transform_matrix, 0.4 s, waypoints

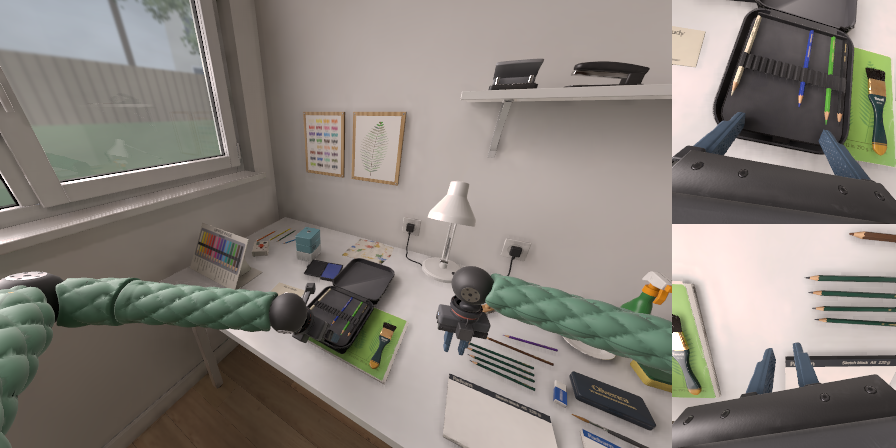R 623 -241 63, -3 1 -100, -13 -99 0, 26. L 639 132 51, 52 -22 -83, -39 -92 0, 104. Base. Camera 150 12 639, 89 13 -43, 14 -99 0
right matrix: 0.992 -0.126 -0.031 0.623 -0.126 -0.992 0.007 -0.241 -0.032 -0.003 -0.999 0.063; gripper: 0.026
left matrix: 0.761 -0.391 0.517 0.639 -0.324 -0.920 -0.219 0.132 0.561 -0.001 -0.828 0.051; gripper: 0.104
base: 0.000 0.000 0.000

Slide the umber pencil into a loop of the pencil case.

right matrix: 0.741 -0.672 -0.017 0.637 -0.671 -0.741 0.014 -0.344 -0.022 0.001 -1.000 0.064
left matrix: 0.769 -0.386 0.510 0.640 -0.322 -0.923 -0.212 0.131 0.553 -0.001 -0.833 0.041
